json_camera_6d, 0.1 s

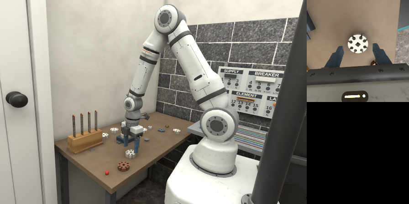R -111 223 797, -8 97 22, 73 21 -65, 68. Base. Camera 450, 9 -97 -23
{"arm": {"position": [-0.111, 0.223, 0.797], "rotation": [0.678, -0.108, 0.727, 0.730, 0.212, -0.649], "gripper": 0.068}, "base": [0.000, 0.000, 0.000]}

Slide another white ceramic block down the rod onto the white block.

{"arm": {"position": [-0.113, 0.236, 0.798], "rotation": [0.678, -0.106, 0.727, 0.731, 0.200, -0.652], "gripper": 0.068}, "base": [0.000, 0.000, 0.000]}
